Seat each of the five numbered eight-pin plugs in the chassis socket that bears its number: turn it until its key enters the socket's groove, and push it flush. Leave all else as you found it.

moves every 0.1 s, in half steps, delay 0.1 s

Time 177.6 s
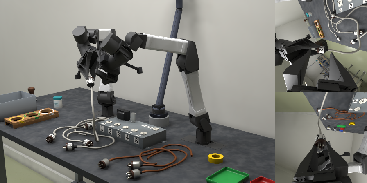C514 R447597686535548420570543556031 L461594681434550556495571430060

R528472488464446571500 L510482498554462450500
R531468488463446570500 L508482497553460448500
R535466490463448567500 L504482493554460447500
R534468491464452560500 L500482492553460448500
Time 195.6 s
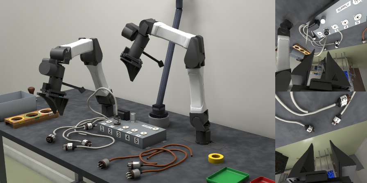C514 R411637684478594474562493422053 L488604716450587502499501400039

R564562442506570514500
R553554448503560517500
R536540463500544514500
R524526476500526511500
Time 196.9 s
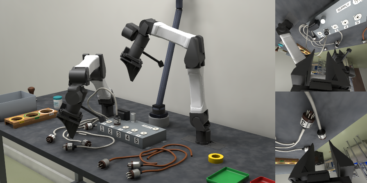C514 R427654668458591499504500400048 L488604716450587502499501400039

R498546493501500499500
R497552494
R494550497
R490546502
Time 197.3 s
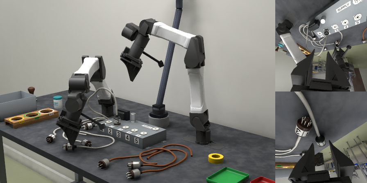C514 R426662667458591498504500400048 L488604716450587502499501400039

R492534500
R494522500
hold
hold
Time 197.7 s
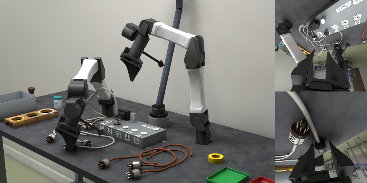C514 R425667666458591498504500400048 L488604716450587502499501400039

R500508503501498499460
R500508503501498499460
R500506503501500499466
hold
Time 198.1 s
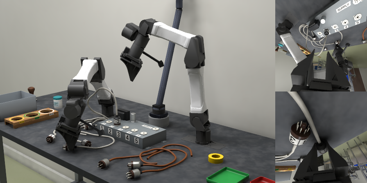C514 R425667666459591498504500400031 L488604716450587502499501400039

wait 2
R497486500497500500500 L493496490507492501500
R494464497496498501500 L483494480514482503500
R490428493489496503500 L471490467527468504500
R486394489482494505500 L462486450537456505500
R483366492477494506500 L455478431544448509500
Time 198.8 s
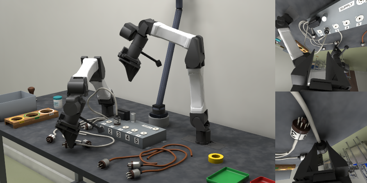C514 R424662666458591496506498400031 L485603713449586504510511401039

R486352497476494507500 L455472420547444512500
R489350509476492507500 L460468412548444513500
R492356520479488507500 L466464409547446515500
R496358533483478509500 L471458403546448516500
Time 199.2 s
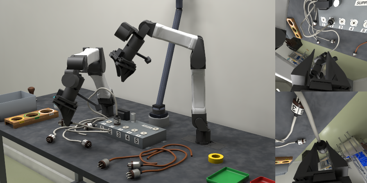C514 R422636665455587481511484402031 L475599698441580510543541420039

R504364542489466512500 L477454403541452518500
R508376555495446517500 L487454401540454519500
R511394563502430521500 L497454402537458519500
R512418565508418527500 L505450402536460521500
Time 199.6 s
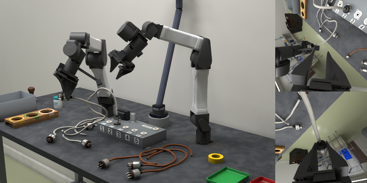C514 R422611673455582464535478409031 L470591678429570509559567455039

R511442555512412531500 L511448402533462521500
R509464542513412535500 L520450405531464522500
R510470530511412538500 L525448405530466524500
R517472514506412542500 L530446409527470526500
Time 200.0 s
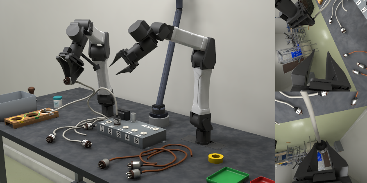C514 R425599684467578446583497444031 L472581658418557503557581488039

R523468500502416544500 L528446413523478531500
R541464481501414548500 L516448423512496539500
R557460466498416548500 L498456442497516547500
R569460458495424545500 L473480479480538544500
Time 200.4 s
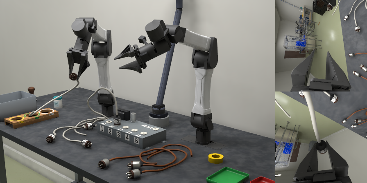C514 R430595684481573434597525500031 L476571641408539498539592509039

R569460458491436541500 L451506519467550537500
R553466465491452530500 L437526548460554533500
R536476477493470521500 L433536566458554532500
R520484486495484511500 L436542580458554532500
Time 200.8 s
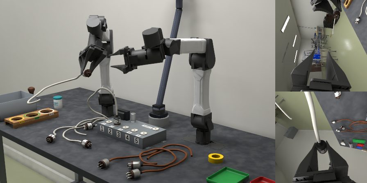C514 R442589677494569427577549540031 L468570642404514522510598482039

R507490493 L445546586461552532500
L458546581465546530500
L466542573469540529508
L478534551478530520500
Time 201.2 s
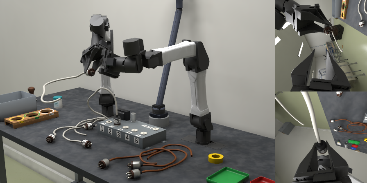C514 R445588676496568427572552545031 L457578658415504552478588458039

L488524533486520512500
L493516519494510506500
hold
hold
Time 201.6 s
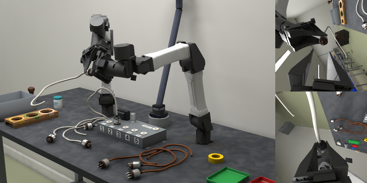C514 R445588676496568427572552545031 L454582665423502564463580453047

hold
hold
hold
hold
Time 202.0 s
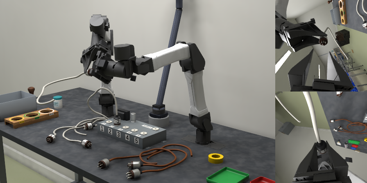C514 R445588676496568427572552545031 L454582665423501564462580453047

hold
hold
hold
hold
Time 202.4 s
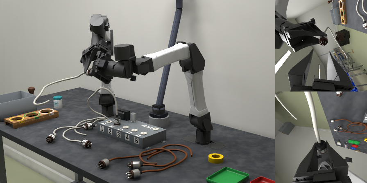C514 R445588676496568427572552545031 L454582665423501564462580453047

hold
hold
hold
hold
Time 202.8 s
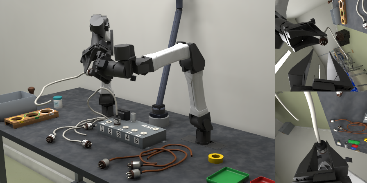C514 R445588676496568427572552545031 L454582665423501564462580453047

hold
hold
hold
hold
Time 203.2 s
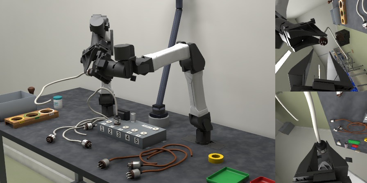C514 R445588676496568427572552545031 L454582665423501564462580453047

L496506507
L489510514501500499500
L482514524503498497500
L477514533504496499500
L472516537
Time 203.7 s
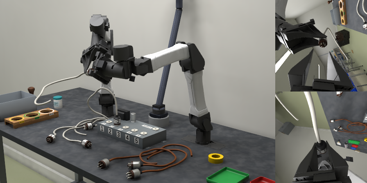C514 R445588676496568427572552545031 L451584669422501563463581453047

L474512536
L481504526
L488502516
hold
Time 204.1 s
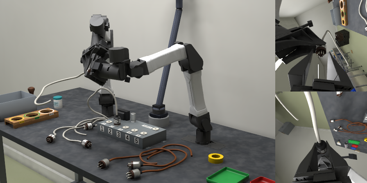C514 R445588676496568427572552545031 L447586675422501562464581454047

L494504503
hold
L496502501501500499460
L497502500501500499460
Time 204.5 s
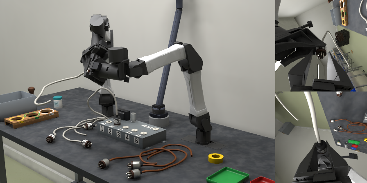C514 R445588676496568427572552545031 L446586675422501562464581454047

L497502500500500500462
hold
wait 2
R499490496496500501519
hold
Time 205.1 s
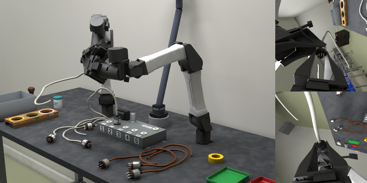C514 R445588676496568427573552545031 L447586675422501563464581454030

hold
R500492494
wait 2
R499492499497500503510
R499490501
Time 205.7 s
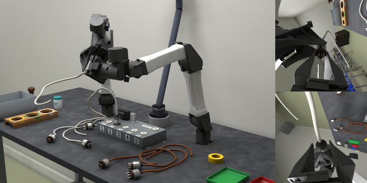C514 R445588676496567426572553544050 L447586675422501563464581454030

R499484507499500501500
R502476516
R505466532500502494500 L493506499494498503500
R502456558503508486500 L489510497486498509500
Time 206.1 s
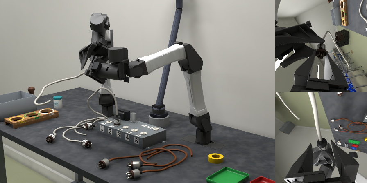C514 R445586677496567426572553544060 L447586675422501563464581454030

R507462562504520470500 L484516493469498517500
R505484544505536449500 L480518489450498526500
R502510518506548433500 L479518485436498535500
R503522503509552428500 L478518482426500539500
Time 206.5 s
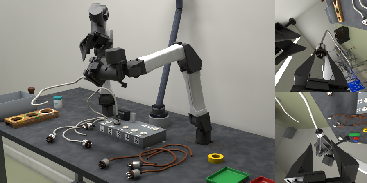C514 R446579688500568427587536534060 L444591674421506561458568439030

R504518496509554428500 L478518479420504540500
R503510491506554428500 L481514479419508538500
R501502490507554426500 L485512478416514538500
R500496489510554426500 L488508478414518537500
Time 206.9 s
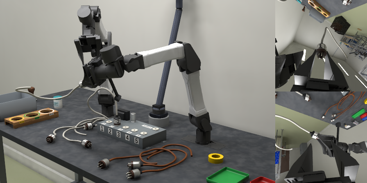C514 R447583687508570429599487499060 L440597670419518557446518418030

R496492487512554428500 L491500480416522535500
R493488485512554428500 L494494486414526537500
R486484483512552428500 L500484494417530540500
R481480482513552426500 L504476501417534542500
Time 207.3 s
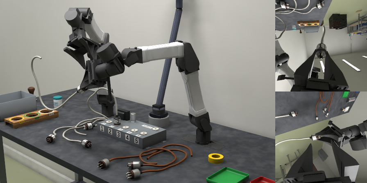C514 R446581685517569429574444463060 L439600666422532554437460433030

R476478482516552426500 L509458511420534551500
R471474481516550426500 L516442521425534561500
R470476482516548426500 L523436528433530563500
R470482482520548425500 L527436532442526563500
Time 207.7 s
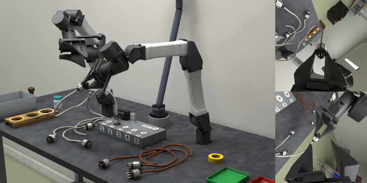C514 R442577681525564428520423439060 L441596667423537552447417482030

R487504485526540433500 L526446531456520552500
R517532488530526451500 L522460524470514537500
R531546494528512468487 L514472514483508523500
R530538498520504483500 L509480508492506514500
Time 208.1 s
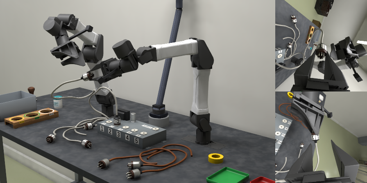C514 R440577678534563430470437428060 L446588672419528552477404516030

R521522501510502493500
hold
hold
L503482506
